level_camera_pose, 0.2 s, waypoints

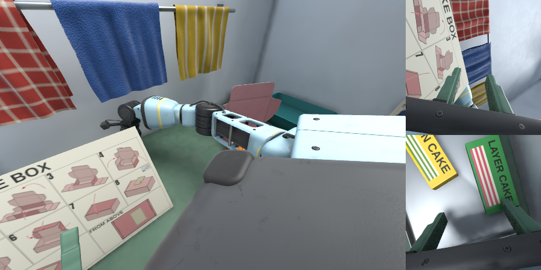R -348 470 426, -35 92 -15, -56 -7 82, 91. L -230 290 61, -36 -47 80, 60 -78 -19, 41. Base. Head -57 41. Camera 1284, 0 66 75, 100 0 0
R413617356465592485444493582091 L442573265464453580560422481041 B500500500 E500500

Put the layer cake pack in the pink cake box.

R411615357465592483443493582095
